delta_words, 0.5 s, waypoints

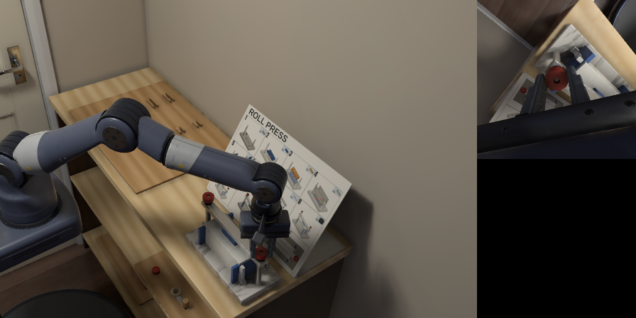R 98 972 834, 0 100 0, -100 0 -7, 31. Base. Camera 1122, 3 63 77, 100 -4 0

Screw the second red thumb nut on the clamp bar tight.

R away 2 cw 34 close 31 B500500500
